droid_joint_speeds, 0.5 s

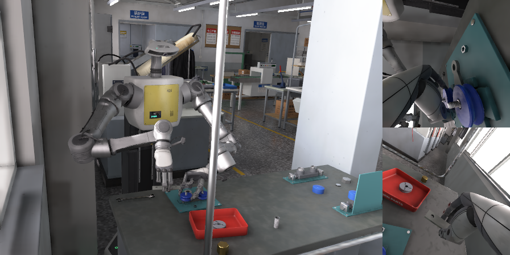R joints 41 51 -50 126 28 -105 93, 599 -252 128, 0 0 -100, 87 -49 0, 17, tips 16 32 134, 26 65 135, 7 65 136, -11 46 60. L joints 40 19 -43 94 92 -71 -118, 548 -116 33, 28 -71 -64, 92 40 -4, 33, tips 13 -15 134, 17 -79 135, 7 -48 68, -11 -46 60. Torso joints 774. Camera 1575 -855 678, -78 57 -25, 58 81 4

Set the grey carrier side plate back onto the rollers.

[0.00, 0.00, 0.00, 0.00, 0.00, 0.00, 0.00, 0.98, 0.000, 0.000, 0.000, 0.000, 0.000, 0.000, 0.000, 0.000, 0.000, 0.000, 0.000, 0.000, 0.00, 0.00, 0.00, -0.01, 0.00, 0.00, -0.01, 0.70, -0.004, 0.036, 0.004, -0.004, -0.037, 0.009, 0.000, 0.000, 0.000, 0.000, 0.000, 0.000, 0.000]
